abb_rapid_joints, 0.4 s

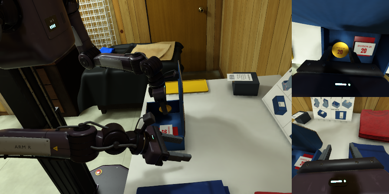R joints -24 21 2 108 -18 -19 20, 501 -249 949, 84 22 -50, 25 -97 0, 60. L joints 4 4 -28 92 -14 -85 42, 451 57 879, 15 1 -99, -1 -100 -1, 54. Torso joints 884. Base. Camera 486 -655 1405, -13 83 -54, 99 6 -15
T_ROB_R: MoveAbsJ [-24.0,21.1,2.4,108.0,-17.7,-18.9,20.1], vmax, fine, tool0;
T_ROB_R: g_MoveTo 60.1;
T_ROB_L: MoveAbsJ [3.6,4.4,-27.7,92.3,-14.3,-85.4,41.7], vmax, fine, tool0;
T_ROB_L: g_MoveTo 54.5;
Set_torso [883.6];
Set_base [0.0,0.0,0.0];

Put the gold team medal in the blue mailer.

T_ROB_R: MoveAbsJ [-24.0,21.1,2.5,108.1,-17.7,-18.8,20.1], vmax, fine, tool0;
T_ROB_L: MoveAbsJ [5.7,5.3,-31.7,82.4,-11.8,-76.3,42.9], vmax, fine, tool0;
T_ROB_L: g_MoveTo 44.7;
